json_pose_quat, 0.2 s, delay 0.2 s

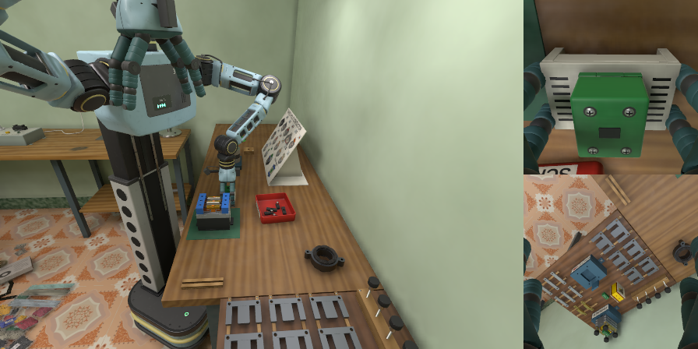R 400 -299 507, 0 0 -100, 18 98 0, 112, tips 19 -66 131, 19 66 131, -19 66 132, -19 -66 131. L 260 98 29, 0 -1 -100, -48 87 -1, 83, tips 18 49 131, 19 -50 131, -19 -50 132, -19 50 132. Base. Camera 721 -604 582, -36 80 -48, 91 42 3
{"right": {"position": [0.400, -0.299, 0.507], "rotation": [0.000, 0.091, 0.996, 0.000], "gripper": 0.112, "thumb": [0.019, -0.066, 0.131], "index": [0.019, 0.066, 0.131], "middle": [-0.019, 0.066, 0.132], "ring": [-0.019, -0.066, 0.131]}, "left": {"position": [0.260, 0.098, 0.029], "rotation": [0.001, -0.250, 0.968, -0.004], "gripper": 0.083, "thumb": [0.018, 0.049, 0.131], "index": [0.019, -0.050, 0.131], "middle": [-0.019, -0.050, 0.132], "ring": [-0.019, 0.050, 0.132]}, "base": [0.000, 0.000, 0.000]}

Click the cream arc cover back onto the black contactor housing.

{"right": {"thumb": [0.019, -0.066, 0.132], "ring": [-0.019, -0.065, 0.131]}, "left": {"position": [0.260, 0.098, 0.041], "gripper": 0.068, "thumb": [0.018, 0.006, 0.123], "index": [0.019, 0.014, 0.110], "middle": [-0.019, 0.013, 0.112], "ring": [-0.019, -0.013, 0.112]}}
